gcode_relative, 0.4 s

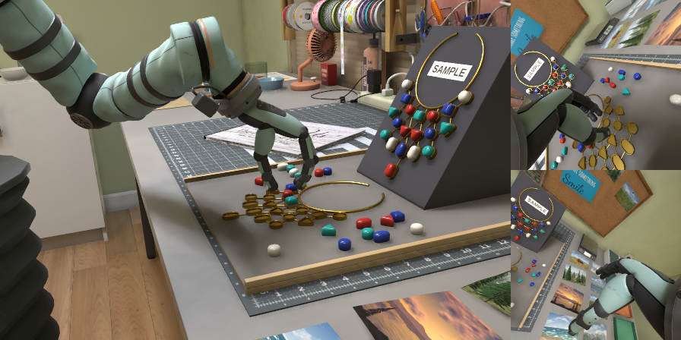R 464 56 325, 0 0 -100, 100 0 0, 81, tips 13 -10 103, 18 89 104, 3 90 105. L 446 255 61, 0 0 -100, -98 -20 0, 22, tips 13 -22 104, 18 -57 105, 3 -57 105. Camera 485 -395 286, -11 95 -30, 99 10 -7

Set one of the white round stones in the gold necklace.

T1 G91 G1 X0.0 Y0.1 Z0.0
T2 G91 G1 X-8.3 Y-72.7 Z-0.2 A0.2 B0.0 C-13.3 S22.4
